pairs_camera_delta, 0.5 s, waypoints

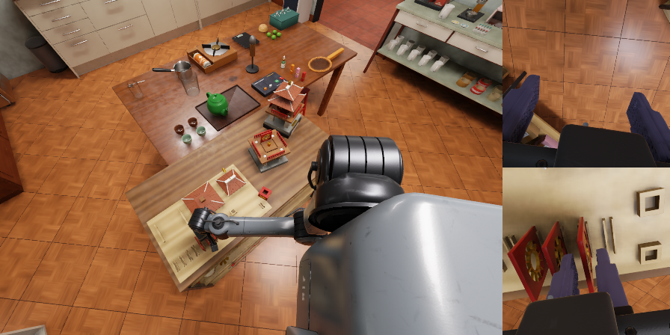R -174 286 867, 0 50 87, 78 -55 31, 22. L -244 813 392, 0 50 87, 18 -85 49, 94. Base. Head -80 60. Camera 1772, 0 -50 -87

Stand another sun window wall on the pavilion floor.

R: position x=+0 y=+4 z=+6 rotation rx=+0.1 ry=-0.1 rz=+0.1 grip=-22 | L: position x=+0 y=+0 z=+0 | base forward=+0 left=+0 turn_left=+0.0 | head pan=+0.1 tilt=+0.0
